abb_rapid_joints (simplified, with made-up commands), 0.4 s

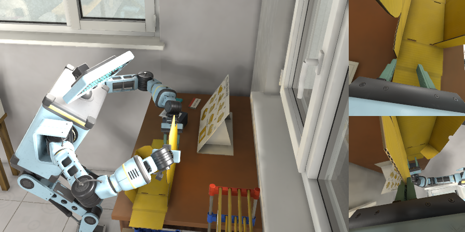R joints 117 58 -62 82 132 -82 -59, 571 -269 233, 7 83 -56, -100 7 -2, 3. L joints 119 31 -90 90 107 -57 -41, 558 23 43, -1 -59 -81, -100 6 -2, 54. Torso joints 298. Base. Camera 671 -1514 1253, -5 83 -55, 100 6 -1
T_ROB_R: MoveAbsJ [117.1,58.3,-62.5,82.2,131.9,-81.6,-58.8], v10, fine, tool0;
T_ROB_R: g_MoveTo 2.7;
T_ROB_L: MoveAbsJ [119.4,30.6,-90.5,90.5,107.3,-57.5,-40.6], v10, fine, tool0;
T_ROB_L: g_MoveTo 53.7;
Set_torso [297.7];
Set_base [0.0,0.0,0.0];

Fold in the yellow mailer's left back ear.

T_ROB_R: MoveAbsJ [116.5,58.2,-63.0,82.3,131.7,-81.3,-58.5], v20, fine, tool0;
T_ROB_R: g_MoveTo 0.0;
T_ROB_L: MoveAbsJ [119.7,28.1,-91.3,92.6,101.0,-52.2,-36.4], v80, fine, tool0;
Set_base [-0.2,0.1,0.0];
